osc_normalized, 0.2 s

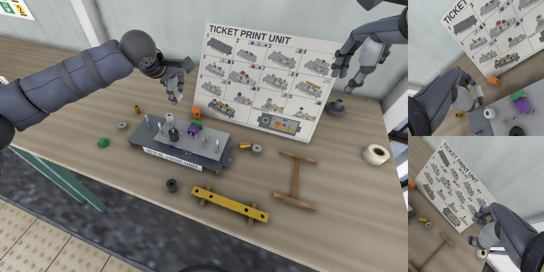R 485 -297 1135, 0 0 -100, 100 -9 0, 36, tips 15 21 125, 23 72 125, 6 73 125, -10 40 66, -21 39 59. L 622 76 980, -1 0 -100, -94 33 1, 13, tips 15 -28 124, 16 -67 125, 7 -45 65, -10 -42 58, -22 -41 52. Base. Head 0 50. Camera 139 -11 1375, 64 1 -77, 0 -100 -1

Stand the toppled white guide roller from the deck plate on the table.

[0.000, 0.000, 0.000, 0.000, 0.000, 0.000, 0.24, 0.000, 0.000, 0.000, 0.000, 0.000, 0.000, 0.000, 0.000, 0.000, 0.000, 0.000, 0.000, 0.000, 0.000, 0.000, 0.211, 0.155, -0.142, -0.012, -0.002, 0.087, 1.00, 0.001, -0.017, -0.007, -0.002, 0.021, -0.007, 0.000, 0.000, -0.007, 0.001, -0.002, -0.007, 0.000, 0.000, 0.000, 0.000, 0.000, 0.000, 0.000, 0.000]
